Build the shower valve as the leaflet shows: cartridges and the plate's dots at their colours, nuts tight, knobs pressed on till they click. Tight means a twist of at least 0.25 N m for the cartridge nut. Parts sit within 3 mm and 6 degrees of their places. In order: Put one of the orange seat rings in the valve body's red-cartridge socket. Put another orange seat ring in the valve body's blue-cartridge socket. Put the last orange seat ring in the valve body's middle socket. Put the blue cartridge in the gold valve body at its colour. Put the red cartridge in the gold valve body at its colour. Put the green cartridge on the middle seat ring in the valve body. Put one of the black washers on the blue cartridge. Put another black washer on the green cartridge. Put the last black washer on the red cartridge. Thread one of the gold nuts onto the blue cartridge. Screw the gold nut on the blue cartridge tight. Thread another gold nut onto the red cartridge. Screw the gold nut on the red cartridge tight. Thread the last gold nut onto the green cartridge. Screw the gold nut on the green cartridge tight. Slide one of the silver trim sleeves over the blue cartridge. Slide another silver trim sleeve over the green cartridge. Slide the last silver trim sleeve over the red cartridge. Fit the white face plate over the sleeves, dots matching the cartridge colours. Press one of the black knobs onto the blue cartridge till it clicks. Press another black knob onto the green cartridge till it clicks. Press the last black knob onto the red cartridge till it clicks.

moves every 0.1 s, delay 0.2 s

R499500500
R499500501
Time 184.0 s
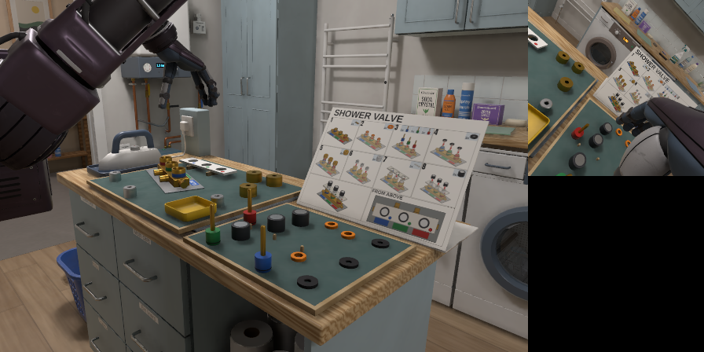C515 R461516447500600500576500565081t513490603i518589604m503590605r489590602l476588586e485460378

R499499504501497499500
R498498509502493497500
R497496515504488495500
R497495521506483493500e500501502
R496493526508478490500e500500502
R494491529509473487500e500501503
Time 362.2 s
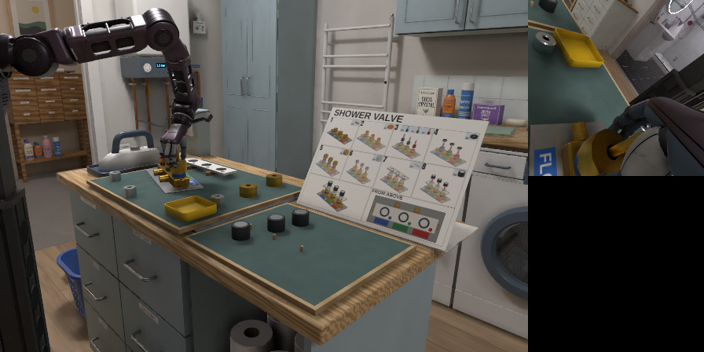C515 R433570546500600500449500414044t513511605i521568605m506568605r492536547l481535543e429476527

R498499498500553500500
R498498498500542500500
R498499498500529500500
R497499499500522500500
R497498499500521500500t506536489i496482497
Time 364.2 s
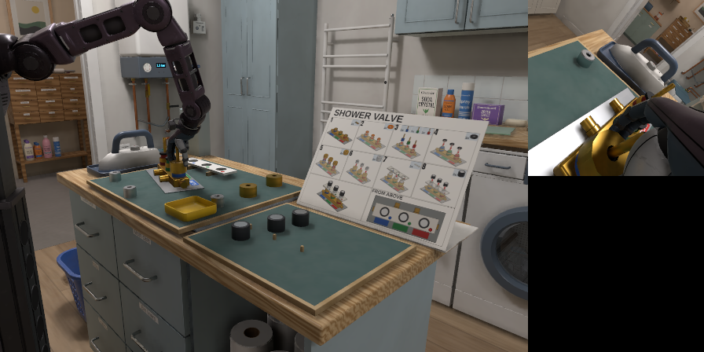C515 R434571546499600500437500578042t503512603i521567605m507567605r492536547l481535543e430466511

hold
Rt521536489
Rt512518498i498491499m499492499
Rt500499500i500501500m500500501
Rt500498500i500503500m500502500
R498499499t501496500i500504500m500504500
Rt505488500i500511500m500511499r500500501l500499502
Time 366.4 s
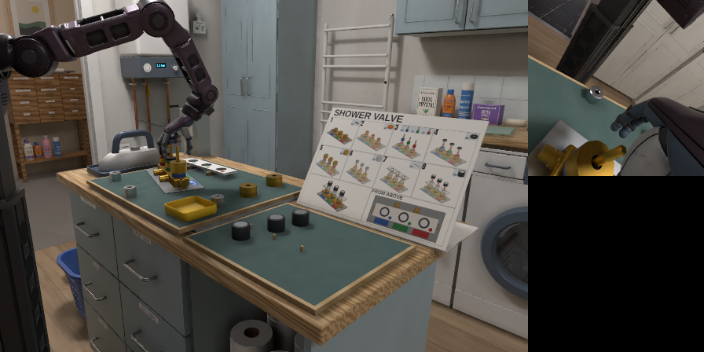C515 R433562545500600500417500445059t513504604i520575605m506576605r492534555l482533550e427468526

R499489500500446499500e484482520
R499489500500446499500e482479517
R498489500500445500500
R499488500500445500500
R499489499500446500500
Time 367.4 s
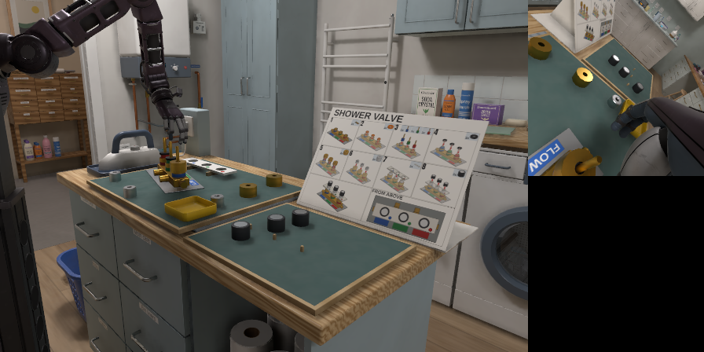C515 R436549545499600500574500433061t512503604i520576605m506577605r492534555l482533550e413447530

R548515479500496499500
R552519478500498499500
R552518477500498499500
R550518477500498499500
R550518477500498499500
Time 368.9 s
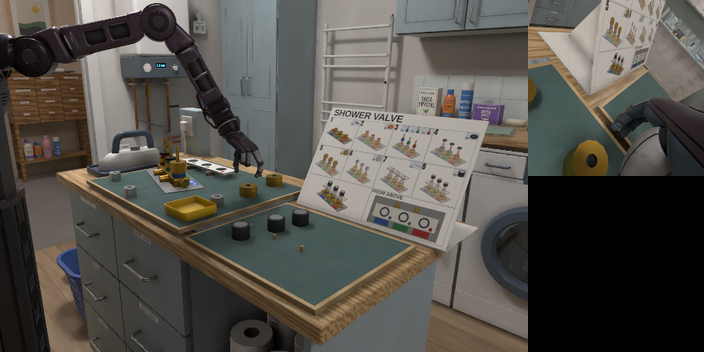C515 R488571522499600500583500444062t512502604i520577605m506577605r492534555l482533550e430472522

R499506500
R499512500
R499518501500500499500
R499521501
R499520500
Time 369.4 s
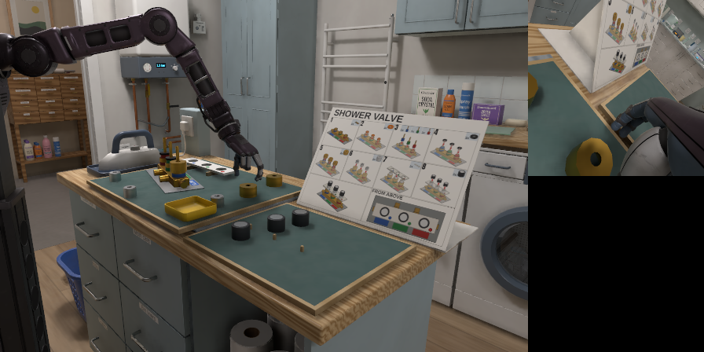C515 R488576522500600500583500444062t512502604i520577605m506577605r492534555l482533550e431476523

R499515500
R498508500
hold
hold
Rt500507500i500494500m500494500
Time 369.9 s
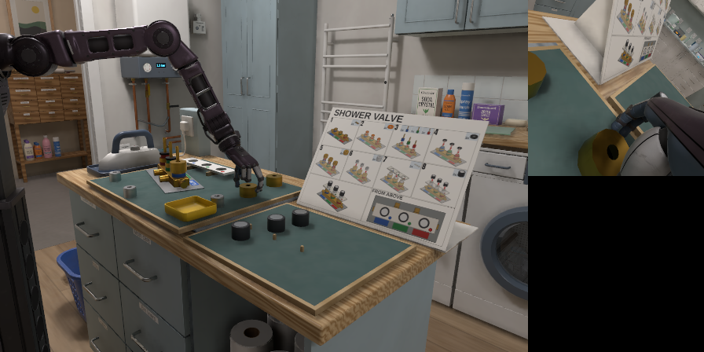C515 R488582522500600500583500444062t512502604i520577605m506577605r492534555l482533550e432482524

Rt500512500i500488500m500488500
Rt500502500i500499500m500498500
Rt500506500i500498500m500498500l501500499
Rt501512499i499496500m499496499r500500498l501500498
Rt501520497i499490499m499491498
Rr500500498l501500498
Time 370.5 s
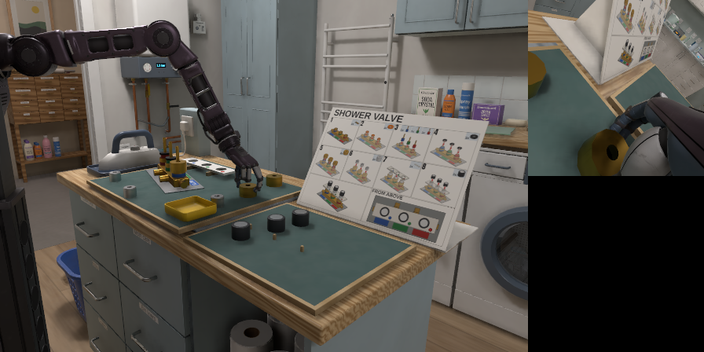C515 R488582522500600500583500444048t512510604i520570606m506570605r492534555l482533549e432482524

Rt501518497i499490499m500490499r500500498l501500498
R499499500r500500498
Rr500500498l500500498
Rr499500498l500500498
hold
Rt501519497r500500498l500500498
hold
R499494500r500501498l500501499
R498485501
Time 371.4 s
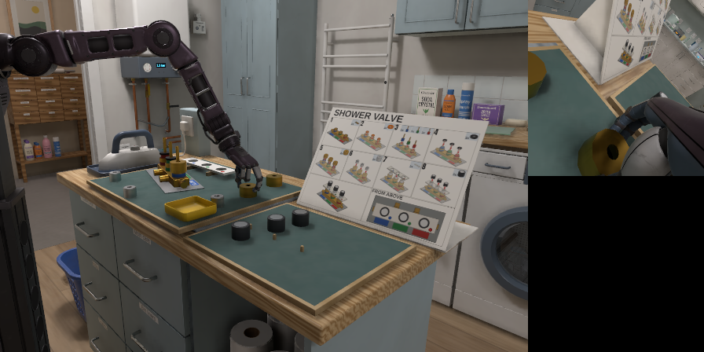C515 R488582522500600500583500444045t512511604i520569605m505569605r492534549l482533544e432482524

R495473503
R489461508
R482458513499496500500r500501499l500501499
R476464518499488500500
R470475523500479500500
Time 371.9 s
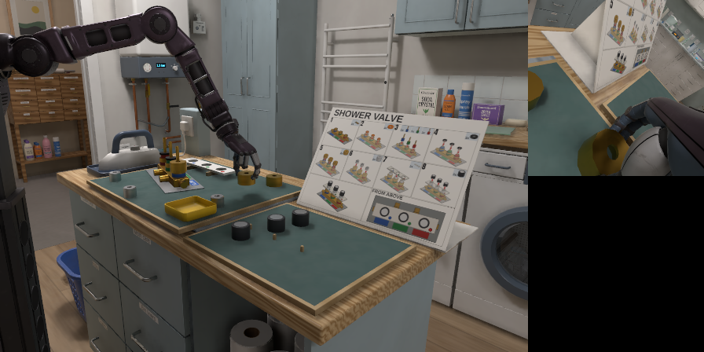C515 R485569525501600500584499445045t512512604i520569605m505569605r492535548l482534544e429469523

R464481529500474500500e488473497
R460485532500473501500
R458485534500474501500
R457486534500474501500
R457486535500475500500
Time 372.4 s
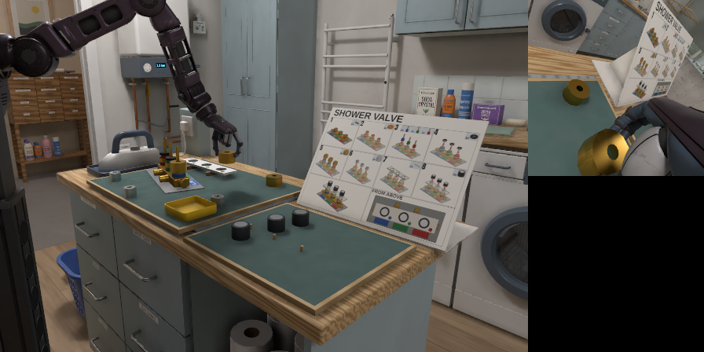C515 R468559539501600499599499483045t512512604i520569605m505569605r492536548l482535543e423455522

R456486535500474500500
R457486534500474500500
R458486534500475501500
R457486535500475501500
R458486535500475501500
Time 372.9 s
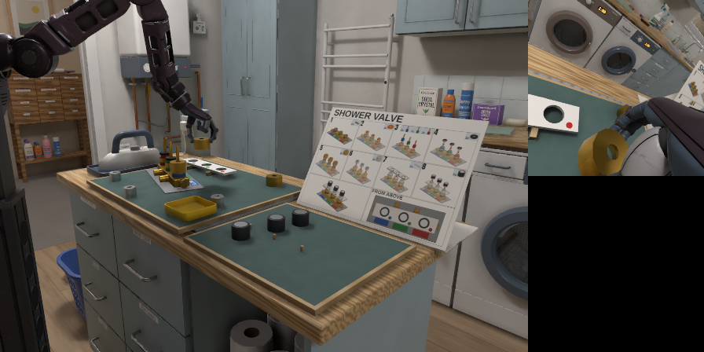C515 R447553557501600499596499527045t512512604i520569605m505569605r492536548l482535543e419449520

R457486535500474501500e491492508
R458486534500474501500e494495505
R457486534500474500500e497498503
R459487533501475500500
R463491529500477501500e501504505
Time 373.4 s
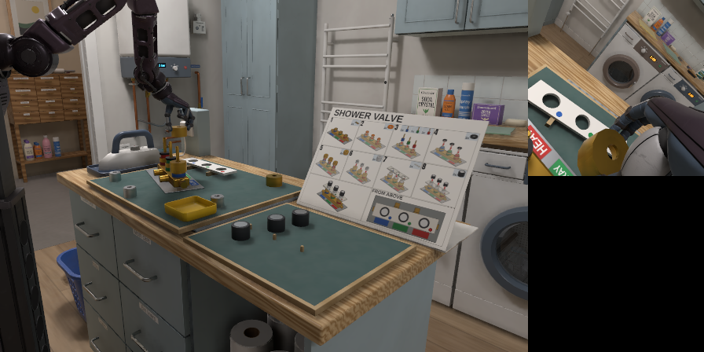C515 R426546574501600499575500566045t512512604i520569605m505569605r492536548l482535543e415445522

R472498523500482501500e507510504
R483508514e511517505
R493512506501497500500e510516505
hold
hold
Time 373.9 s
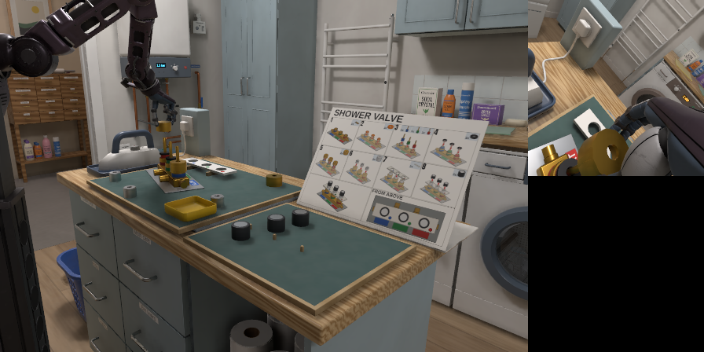C515 R414547584501600499557500582045t512512604i520569605m505569605r492536548l482535543e418450525

R498499499
R498499499
R499500499
R500504498500500501500
R500510497
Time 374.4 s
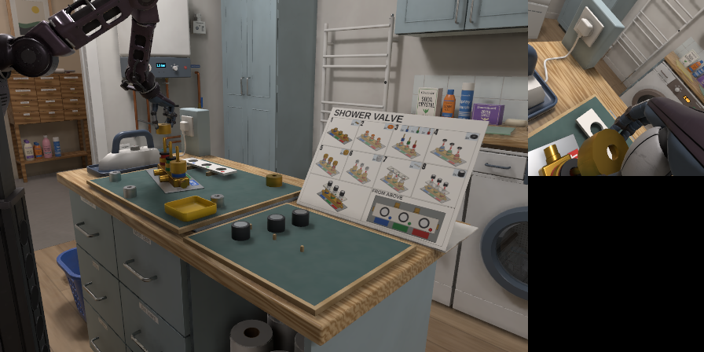C515 R414547584501600500556500583045t512512604i520569605m505569605r492536548l482535543e418451525

R500513498
R499515499
R499520500
R499525500
R499528499
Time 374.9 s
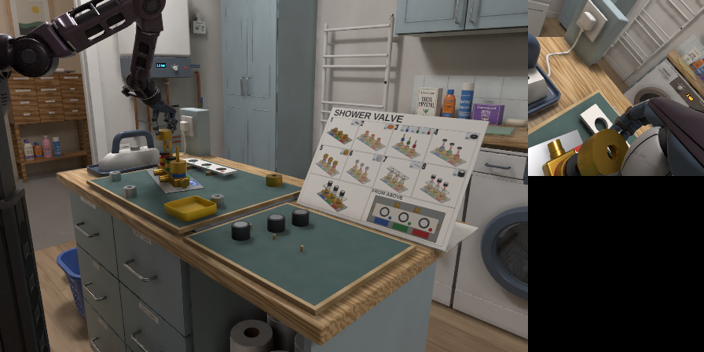C515 R415554583500600500556500583045t512512604i520569605m505569605r492536548l482535543e423458526

R499528499
R499526499
R498522500
R499512500
hold
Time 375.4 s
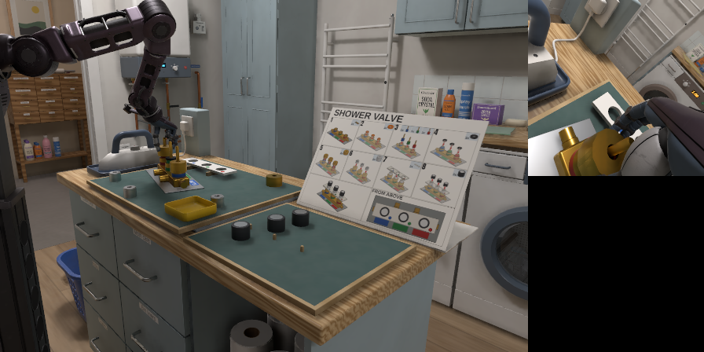C515 R415568583500600500557500582045t512512604i520569605m505569605r492536548l482535543e428472529

hold
hold
R498500501500522500500t501516497m501491498r500501499
R497501501500541500500t501515498i499492499m501492498
R497501500500538500500t502515498m501493498
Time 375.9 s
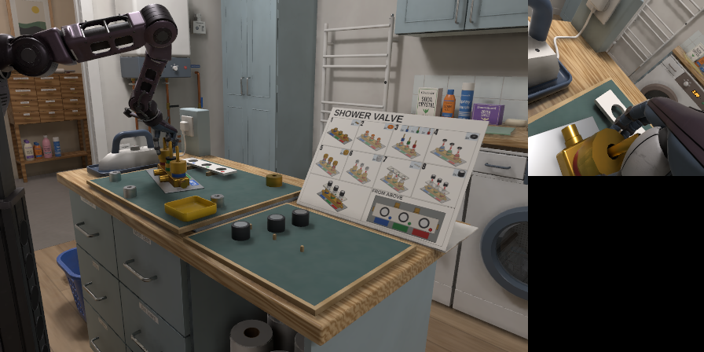C515 R415569583500600500564500577045t511511604i520569605m505569605r492536547l482535543e429476529

R498500499499524500500t503514498
R498500499499515500500i499493500
R498500500500513500500t503513499m500493499
R499499499500512500500e499509504
R499500500500513500500t503512499e496497511
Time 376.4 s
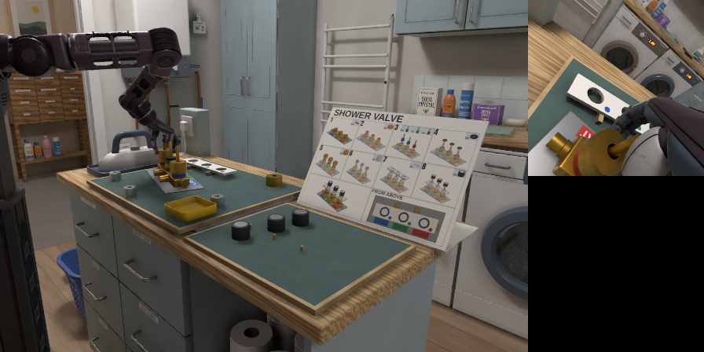C515 R414569583500600500591500542045t511512604i520570605m506570605r492537547l482535543e431489530

R499500500500513500500e492489517
R498500500500512500500e491490517
R498500500500513500500e490489518
R499500500500526500500e480478531
R499500499499543500500e465468547
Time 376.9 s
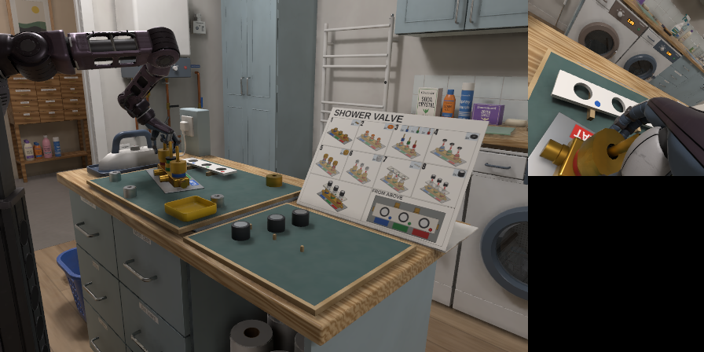C515 R415569583500600500598500521045t512511605i520569606m506569605r492537547l482535543e427486537

R498500500499553499500e455468551
R498500500499557499500e454476545
R499500500500557500500e459486536
R500499500500558500500e468495527
R500499499500557500500e480504518
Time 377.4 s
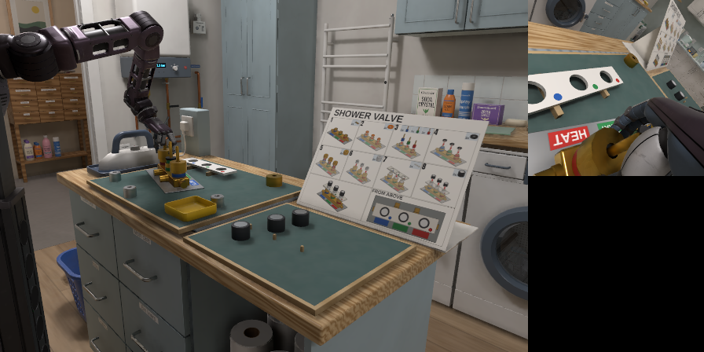C515 R414569583500600499580500440045t512511605i520569606m506568605r492537547l482535543e408473558

R500499499500557500500e491512511
R500499499500558500500e500514504
R499499499500557500500
R499499498500556500500t503513498i499494499m500495499
R500499498500557501500
